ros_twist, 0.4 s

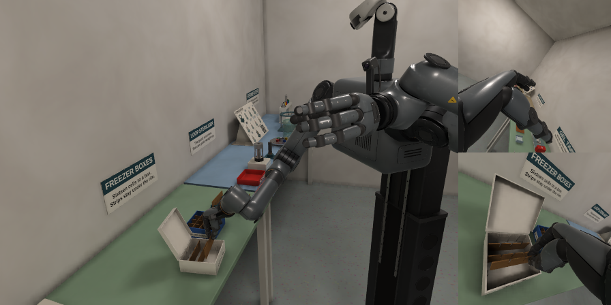R 577 -162 105, 10 -4 -99, 40 -91 8, 0, tips 16 39 123, 24 50 124, 6 45 63, -14 43 56. L 485 350 634, 94 -31 -17, -34 -91 -24, 96, tips 17 13 122, 29 -106 123, 6 -107 125, -18 -107 121. Camera 711 795 757, -21 -92 -33, -97 25 -7

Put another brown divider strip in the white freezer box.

right_twist: {linear: {x: 0.003, y: 0.000, z: -0.010}, angular: {x: 0.01, y: -0.01, z: 0.02}}
right_gripper: {position: 0.000}
right_thumb: {thumb_x: 0.000, thumb_y: 0.000, thumb_z: 0.000}
right_index: {index_x: 0.000, index_y: 0.000, index_z: 0.000}
right_middle: {middle_x: 0.000, middle_y: 0.000, middle_z: 0.000}
right_ring: {ring_x: 0.000, ring_y: 0.000, ring_z: 0.000}
left_twist: {linear: {x: 0.000, y: 0.000, z: 0.000}, angular: {x: 0.00, y: 0.00, z: 0.00}}
left_gripper: {position: 0.096}
left_thumb: {thumb_x: 0.000, thumb_y: 0.000, thumb_z: 0.000}
left_index: {index_x: 0.000, index_y: 0.000, index_z: 0.000}
left_middle: {middle_x: 0.000, middle_y: 0.000, middle_z: 0.000}
left_ring: {ring_x: 0.000, ring_y: 0.000, ring_z: 0.000}
